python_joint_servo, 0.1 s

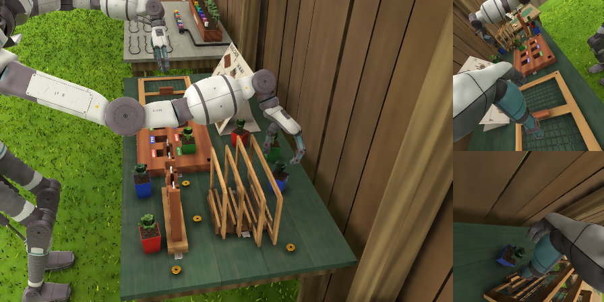R joints 89 15 -31 45 0 -86 44, 999 -356 163, -16 -16 -97, 76 -65 -2, 80, tips 21 8 153, 34 108 155, 9 108 155. L joints 85 75 -67 93 117 -70 -71, 642 454 175, 0 0 -100, -17 98 0, 119, tips 22 14 152, 30 -130 154, 6 -130 154. Torso joints 463. Base. Camera 570 -1377 939, 18 79 -58, 98 -20 3
right.servo_j([1.550, 0.258, -0.545, 0.779, -0.001, -1.503, 0.767])
right.gripper.move(0.080)
right.move_thumb(0.021, 0.008, 0.153)
right.move_index(0.034, 0.108, 0.155)
right.move_middle(0.009, 0.108, 0.155)
left.servo_j([1.492, 1.302, -1.167, 1.614, 2.045, -1.223, -1.241])
left.gripper.move(0.119)
left.move_thumb(0.022, 0.014, 0.152)
left.move_index(0.030, -0.130, 0.154)
left.move_middle(0.006, -0.130, 0.154)
torso.move(0.463)
base.move(0.000, 0.000, 0.000)

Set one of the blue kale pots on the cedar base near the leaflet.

right.servo_j([1.543, 0.256, -0.549, 0.770, -0.012, -1.482, 0.782])
right.move_thumb(0.022, 0.008, 0.153)
left.servo_j([1.491, 1.303, -1.167, 1.615, 2.046, -1.222, -1.242])
